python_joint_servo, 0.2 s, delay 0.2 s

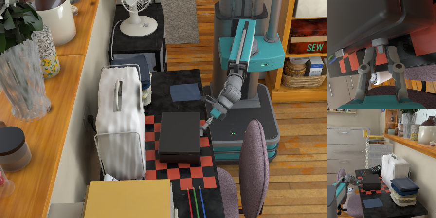R joints 15 12 34 -41 -51 -61, 651 -260 37, 47 -65 -59, -66 18 -73, 14. Torso joints 402. Camera 2024 -366 1431, -73 -4 -68, -1 100 -5
arm.servo_j([0.255, 0.012, 0.034, -0.714, -0.897, -1.061])
arm.gripper.move(0.014)
torso.move(0.402)

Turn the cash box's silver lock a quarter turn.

arm.servo_j([0.238, 0.012, 0.033, -0.724, -0.914, -1.047])
arm.gripper.move(0.024)
